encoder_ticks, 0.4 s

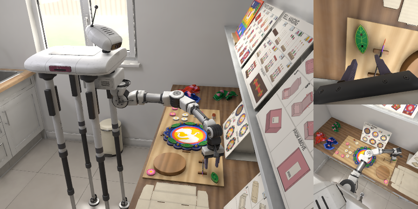R joints -6 94 101 63 -98 -83 11, 829 -271 57, -1 0 -100, -92 -39 1, 52. Torso joints 648. Base. Camera 774 -1497 1005, -18 89 -43, 98 19 -2
1978,3112,3193,2764,930,1107,2172,52,648,0,0,2048

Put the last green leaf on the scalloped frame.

2095,3085,3185,2587,936,1099,2334,52,648,0,0,2048
